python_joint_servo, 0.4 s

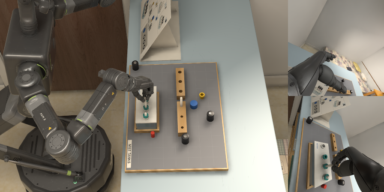R joints 98 65 -73 119 83 -68 2, 486 -226 156, 18 -15 -97, 65 76 0, 1, tips 15 39 124, 24 55 125, 7 55 125, -11 43 56, -22 41 51. L joints 75 35 -5 97 73 -82 77, 573 214 415, 20 -95 -24, -97 -22 5, 96, tips 15 12 123, 21 -106 124, 4 -106 125, -13 -107 122, -28 -104 102. Torso joints 194. Base. Camera 558 -1422 1637, -4 63 -77, 100 -2 -7
right.servo_j([1.717, 1.140, -1.282, 2.074, 1.450, -1.185, 0.029])
right.gripper.move(0.001)
right.move_thumb(0.015, 0.039, 0.124)
right.move_index(0.024, 0.055, 0.125)
right.move_middle(0.007, 0.055, 0.125)
right.move_ring(-0.011, 0.043, 0.056)
right.move_little(-0.022, 0.041, 0.051)
left.servo_j([1.312, 0.609, -0.085, 1.687, 1.270, -1.435, 1.343])
left.gripper.move(0.096)
left.move_thumb(0.015, 0.012, 0.123)
left.move_index(0.021, -0.106, 0.124)
left.move_middle(0.004, -0.106, 0.125)
left.move_ring(-0.013, -0.107, 0.122)
left.move_little(-0.028, -0.104, 0.102)
torso.move(0.194)
base.move(0.000, 0.000, 0.000)

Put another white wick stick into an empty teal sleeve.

right.servo_j([1.640, 1.157, -1.311, 2.100, 1.373, -1.112, 0.043])
right.gripper.move(0.000)
right.move_thumb(0.016, 0.050, 0.120)
right.move_index(0.023, 0.051, 0.123)
right.move_middle(0.006, 0.049, 0.122)
right.move_little(-0.021, 0.041, 0.052)
